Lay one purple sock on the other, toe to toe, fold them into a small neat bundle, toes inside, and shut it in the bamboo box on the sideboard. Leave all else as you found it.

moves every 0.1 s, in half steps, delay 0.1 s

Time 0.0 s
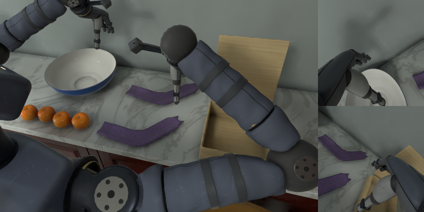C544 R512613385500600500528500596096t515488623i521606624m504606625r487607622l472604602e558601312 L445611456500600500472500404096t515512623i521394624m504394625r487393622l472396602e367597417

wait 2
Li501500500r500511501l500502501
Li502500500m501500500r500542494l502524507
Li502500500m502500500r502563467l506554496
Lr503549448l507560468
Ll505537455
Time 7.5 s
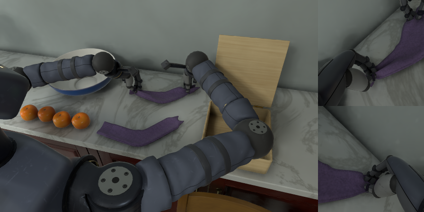C544 R523663441496600501507500600001t515536625i524552626m507552625r490540567l479539560e551619341 L469663441508600496454500411000t518453620i524442624m507447622r490458556l478458551e373627418

Ri500495499m500495500
Rt501516495i498493498m499493497r500500498l500500499
Rt503531487i495487494m498487492r500500497l500500498 Lt502475486i495519493
Rt505543477i493481490m497481487r500500497l501500497 Li495519492m502505497
R502508500r500500497
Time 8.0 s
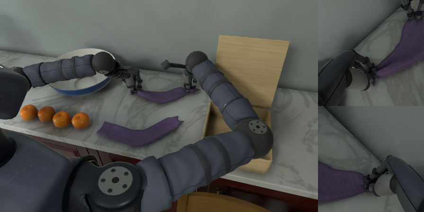C544 R522663441496600501507500600000t515537625i522548625m506549626r490540564l479539558e551619341 L469663441508600496454500411000t518452620i524442625m503454619r490457556l478458551e373627418

R502502502i495480490r500500497l501500497 L500498502t502475485i496521491m501506497
R502492502i494481490r500500497 L500490502t500474485m500507497
R500476500r500500497l500500498 L502472500i491518492
R498458498r500500497l500500498 L502456500t502482489i490516493e504474504
R496448498l500501498 L502450498m499508496e508468504
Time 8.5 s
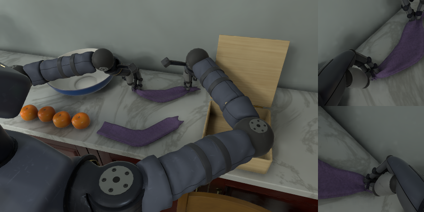C544 R523660441496600500507500600000t515538625i524548625m506549626r490540560l479539554e551618342 L469659441508600496454500411000t520444617i530444625m506454620r490457556l478458551e373625418

R496450500r500501498l500501498 L500450498i491521491e506472502
R498460502r500501498 L502460500i493523490e504474502
R500474500l500501499 L500476502i496525489e502482502
R500486500r499501499l500501499 L500488500e502496500
Rl500501499
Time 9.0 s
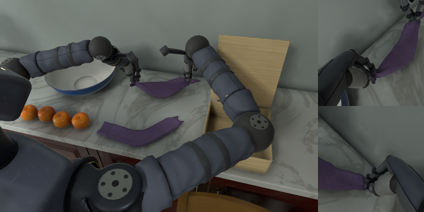C544 R522649441496600500507500600000t515538625i524548625m506550626r490541557l479540552e550615343 L469649441508600496454500411000t519443617i525440627m505456620r490457556l478458551e375619419

Rr500501499l500501499 Li494525489
Rr500502499 Lt501482489
hold
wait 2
R496500486 L496498488
R492500472 L490498470
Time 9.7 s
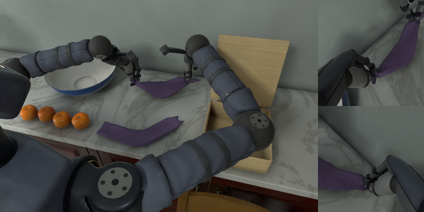C544 R522649441496600500507500600000t515538625i524548625m506550626r490543556l478542551e550614343 L469649441508600496454500411000t519443618i525439627m505456620r490457556l478458551e375619418

R483498450 L481498446500498500500
R475496432500498500500 L477496428
R471496420500496500500 L473496416500498500500e490496500
R471496416 L471498412500496500500e494494500
R471496416498498500500 L471498410e502496500
